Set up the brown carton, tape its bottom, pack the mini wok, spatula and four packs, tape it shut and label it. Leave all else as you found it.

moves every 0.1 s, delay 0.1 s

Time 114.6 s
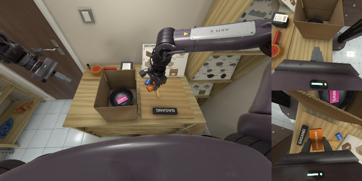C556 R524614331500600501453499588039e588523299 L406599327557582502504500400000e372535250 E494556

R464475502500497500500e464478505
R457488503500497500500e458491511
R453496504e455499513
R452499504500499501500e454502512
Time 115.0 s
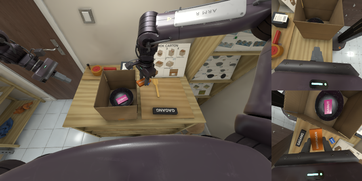C556 R507605332501600500448500586039e574513301 L406599327557582502504500400000e372535250 E494556

R452499503500498501500
R452499503
R452502502
R455507502500499500500
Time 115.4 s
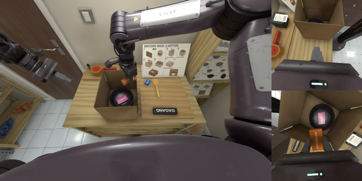C556 R484605334500600500447500585039e554515305 L406599327557582502504500400000e372535250 E494556

R464520502
R475530501501499501500
R489522500
R499507499
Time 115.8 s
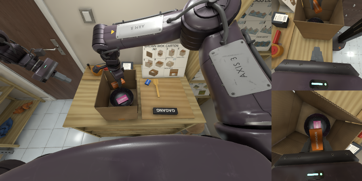C556 R470615335500600500445500584039e537522306 L406599327558582502504500400000e373535250 E494556

hold
hold
hold
hold
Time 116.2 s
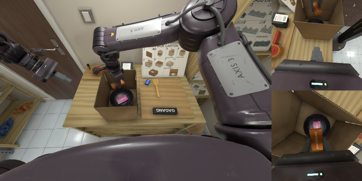C556 R469615335500600500446500584039e536523306 L406599327557582502504500400000e372535250 E494556

R501522499e493511502
R502544499e489522505
R502551499e490530507
R501550500e490532506
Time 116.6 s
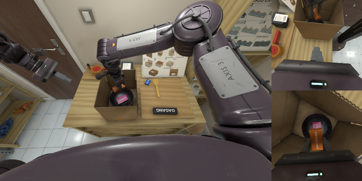C556 R469628335500600500446500584039e534527307 L406599327558582502504500400000e372535250 E494556

R501551499
R501550498
R501550498e491542502
R501547499e493547500
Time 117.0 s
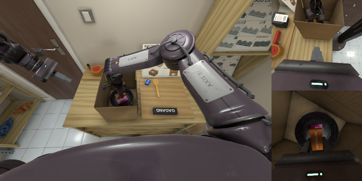C556 R469651335500600500446500584039e530542309 L406599327557582502504500400000e372535250 E494556

R502533499e494534498
R502517499
R502507499
R501504498500500500513
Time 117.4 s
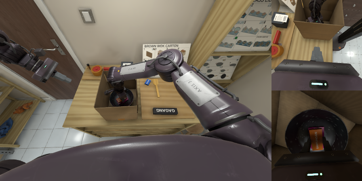C556 R470664335500600500446500584039e529556309 L406599327557582502504500400000e372535249 E494556

hold
hold
hold
R502495499
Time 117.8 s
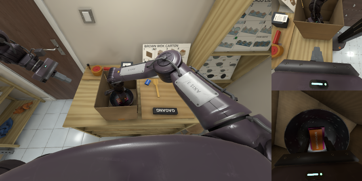C556 R469665335500600500446500584052e528556309 L406599327558582502504500400000e372535250 E494556

R502476499
R501456499
R502448499
R502448498
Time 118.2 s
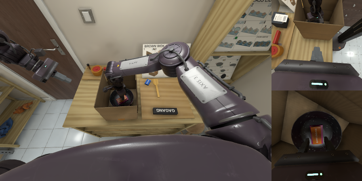C556 R469652335500600500446500584052e531550310 L406599327558582502504500400000e372535250 E494556

R502447499
R503447499e502468496
R504448499500498499500e502467494
R506448500501497498500e501463490
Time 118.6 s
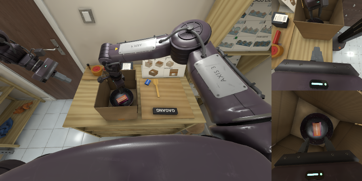C556 R470628335500600500445500584052e536536310 L406599327558582502504500400000e372535250 E494556

R511450503501495498500e502465489
R518454507502493498500e507474492
R527468518502492497500
R537483528503491496500
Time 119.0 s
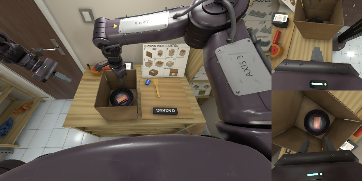C556 R478606340504600504437499577052e541519306 L406599327558582502504500400000e372535250 E494556

R541493533503491497500
R541497534503491497500
R541499534504491497500
R541499534504491497500
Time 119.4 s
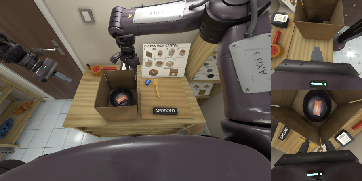C556 R493605353507599509427499569052e547517305 L406599327557582502504500400000e372535250 E494556

R541499534504491497500
R540500534504491497506e507500500
R539506533504491497500
R537514531503492497500
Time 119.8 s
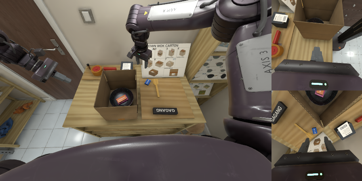C556 R510605369510598515418499558052e553516305 L406599327557582502504500400000e372535250 E494556

R529529523503494498500e507524511
R520541515503495499500e508534514
R514548510502497499500e505539513
R511548507501498499500e501540511
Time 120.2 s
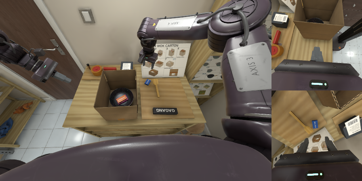C556 R521620379511597520413500550058e558525309 L406599327557582502504500400000e372535249 E494556

R509550505501498500500
R508551505
R506551503501499500500
R503547500
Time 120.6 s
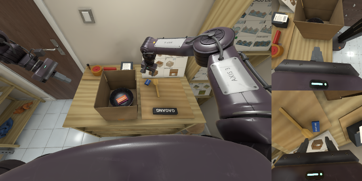C556 R525643382511597520412500548058e558541313 L406599327557582502504500400000e372535249 E494556

R502528499
R501508499
hold
hold
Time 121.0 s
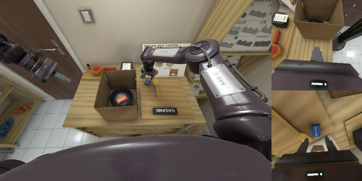C556 R525653382511597521412500547058e556550313 L406599327557582502504500400000e372535249 E494556

hold
hold
R502511498
R502523498
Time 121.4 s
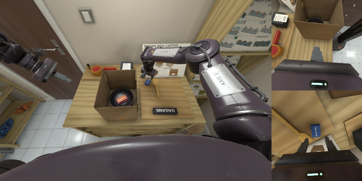C556 R525654383511597521412500547058e556550313 L406599327557582502504500400000e372535249 E494556

R502528498e491529498
R502526498501501500500e491528498
R502521498e490521497
R501513499
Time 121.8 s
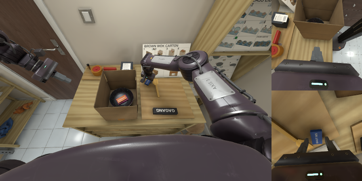C556 R526666382512597521412500548058e553559313 L406599327557582502504500400000e372535249 E494556

R501506498
hold
hold
R502499498500500500460
R502499499500500500460
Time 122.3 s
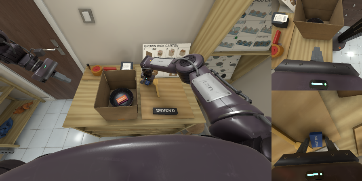C556 R526669382512597522412500548058e552562312 L406599327558582502504500400000e372535249 E494556

R501499499500500500460
hold
R501499498500500500460
R501499498500500500490
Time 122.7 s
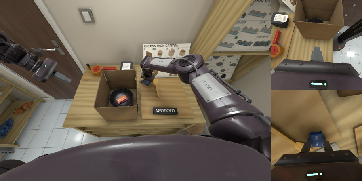C556 R526669382512597521412500548039e552562312 L406599327558582502504500400000e372535249 E494556

R501495498500500500490
R501476498500500500490
R501455497500499500500
R499446495500498501500
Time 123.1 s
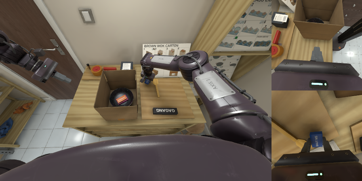C556 R526662382512597522412500548039e553559312 L406599327558582502504500400000e372535249 E494556

R497446494500497500500
R495446494500496500500
R493446493499495500500
R494447492499495500500
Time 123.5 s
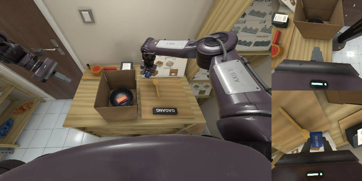C556 R523637380510597523410499543039e561544313 L406599327558582502504500400000e372535249 E494556

R494447492500496500500e500470495
R493448492500496500500
R489450489499495500500
R480461480499496500500e489474493
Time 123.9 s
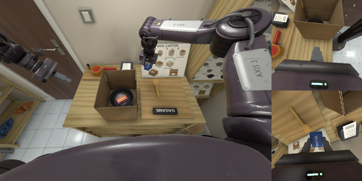C556 R519614377509597523407500536039e564530310 L406599327558582502504500400000e372535249 E494556

R470474471500497500500e484475493
R464487466e480481494
R462496464500499500500e478489497
R462499463e475491497
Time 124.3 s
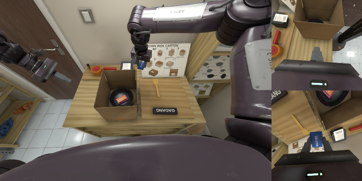C556 R505604365508597524405500533039e560519306 L406599327558582502504500400000e372535250 E494556

R462500464499499500500e472490495
R462500464e472494496
R461500463500499501500e470494494
R461501463500499500500e467494492
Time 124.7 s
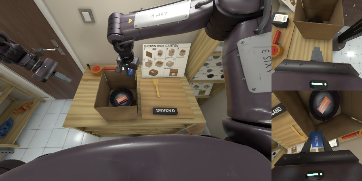C556 R488605349508597523405500532039e549515304 L406599327558582502504500400000e372535250 E494556

R463505465500499500500e466500494
R468520475e469511499
R476532485
R488523493500499501500
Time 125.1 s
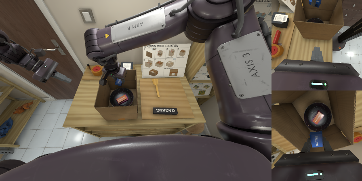C556 R472611336508597523405500530039e535515302 L406599327558582502504500400000e373535250 E494556

R498507498
hold
R502498498500500500500
hold
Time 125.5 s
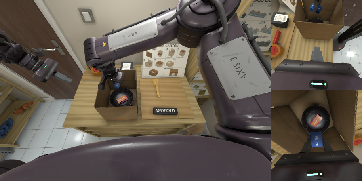C556 R470615335507597523405500530039e532518303 L406599327557582502504500400000e372535250 E494556

R500503499
R501520499
R502538499
R502546500
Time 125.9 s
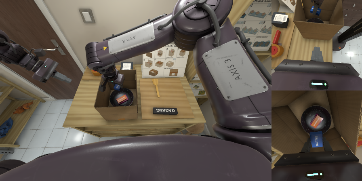C556 R470624335508597523405500530039e530523305 L406599327558582502504500400000e372535250 E494556

R501547499
R501546499
R501545499e493540506
R501545499e497546506
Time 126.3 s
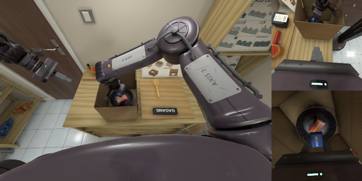C556 R470643335508597523405500530039e527534306 L406599327557582502504500400000e372535250 E494556

R502544499e499548504
R502531499e500536501
R502517498e500523500
R501507499e499512499
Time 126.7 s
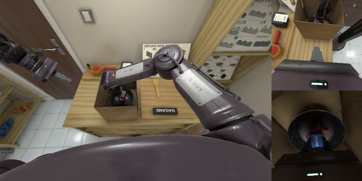C556 R470659335507597523405500530039e527552308 L406599327557582502504500400000e372534249 E494556

R501503499500500500514e500509499
hold
hold
hold
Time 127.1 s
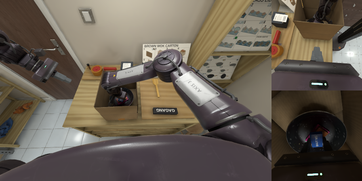C556 R470661335507597523405500530053e528556309 L406599327557582502504500400000e372535250 E494556

R501496499
R501477499
R502456499
R502448498
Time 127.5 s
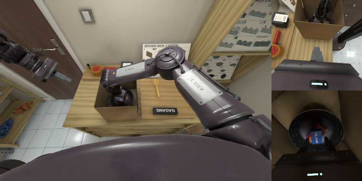C556 R470654335507597523405500530053e529553309 L406599327558582502504500400000e373535250 E494556

R502448498e505469500
R502448499500501500500e501462496
R502448499499503500500e498455491
R504449498498506500500e497451486
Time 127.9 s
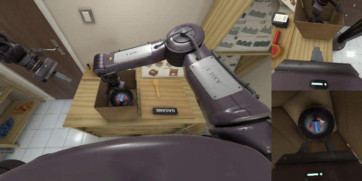C556 R470631335507597523405500531053e532538309 L406599327558582502504500400000e372535250 E494556

R508449497498510501500e500454484
R517453495498514501500e511461486
R528460492497517502500e518464486
R539475489497518502500e529472491
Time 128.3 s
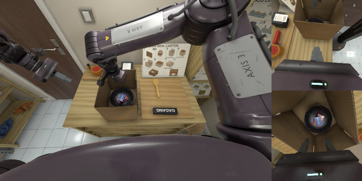C556 R475609334509598519412499547053e536517303 L406599327558582502504500400000e373535250 E494556

R548489485497518502500e539486499
R551498484497518502500e545497502
R551500484497518502500e547501501
R550502484497517502500e547503498
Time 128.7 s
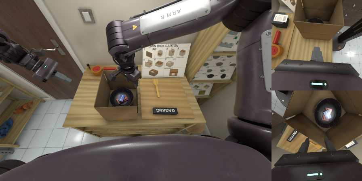C556 R495605328510599512428499570053e553508301 L406599327557582502504500400000e372534250 E494556

R549504484497517502500e544500492
R548512484498517502500e540500490
R545519485498516502511e539507492
R542527486498515503500e537516495
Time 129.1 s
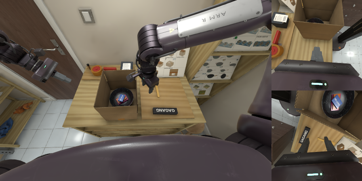C556 R517609321509599506449499586053e574509298 L406599327558582502504500400000e372535250 E494556

R539533488499514503500
R538534489499514502500
R537533489499513502500e534529494
R537533489500513502500e538536490
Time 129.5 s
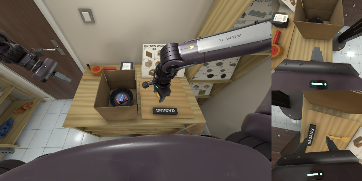C556 R533623316505600502470499595064e590517295 L406599327558582502504500400000e372535250 E494556

R538534488500513502500e539540485
R535535489499513503500e536541481
R531538490499513503500e530542480
R521544494500512502500e519542487
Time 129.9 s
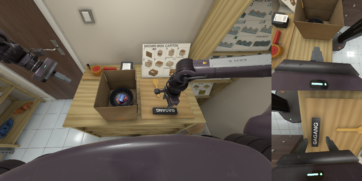C556 R549639312501600500490500599064e607534288 L405599327558582502504500400000e372535250 E494556

R511545497500509501500e506535498
R504528498500505500500
R500508499
hold
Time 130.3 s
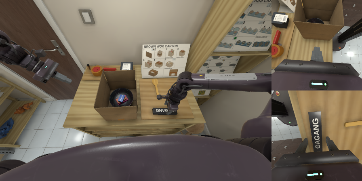C556 R553655310500600500501500600064e612549285 L405600327557582502504500400000e371535250 E494556

hold
hold
hold
R500511500500500501500
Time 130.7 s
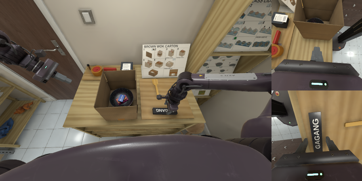C556 R553655310500600500501500600064e612549285 L406600327557582502504500400000e372535250 E494556

R500523500
R500528499
R500526499e495517505
R500520499
